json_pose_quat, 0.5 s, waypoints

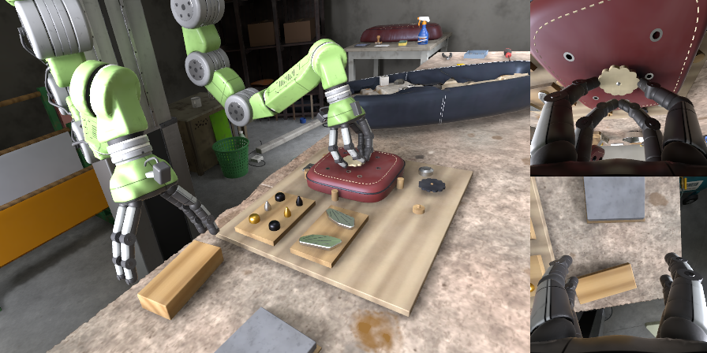R 481 -321 135, 31 -10 -94, -10 -99 7, 126, tips 18 -74 147, 18 74 147, -18 74 147, -18 -74 147. L 562 194 79, 36 -10 -93, 25 97 0, 51, tips 18 33 147, 18 -34 146, -18 -6 146, -18 6 146. Base. Camera 899 -543 472, -59 66 -47, 78 61 -12
{"right": {"position": [0.481, -0.321, 0.135], "rotation": [0.041, 0.985, -0.043, 0.161], "gripper": 0.126, "thumb": [0.018, -0.074, 0.147], "index": [0.018, 0.074, 0.147], "middle": [-0.018, 0.074, 0.147], "ring": [-0.018, -0.074, 0.147]}, "left": {"position": [0.562, 0.194, 0.079], "rotation": [0.189, 0.123, 0.974, -0.025], "gripper": 0.051, "thumb": [0.018, 0.033, 0.147], "index": [0.018, -0.034, 0.146], "middle": [-0.018, -0.006, 0.146], "ring": [-0.018, 0.006, 0.146]}, "base": [0.000, 0.000, 0.000]}

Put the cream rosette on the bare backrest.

{"left": {"position": [0.562, 0.194, 0.078], "rotation": [0.189, 0.123, 0.974, -0.024], "gripper": 0.068, "thumb": [0.018, 0.043, 0.147], "index": [0.018, -0.045, 0.146], "middle": [-0.018, -0.020, 0.146], "ring": [-0.018, 0.020, 0.146]}}
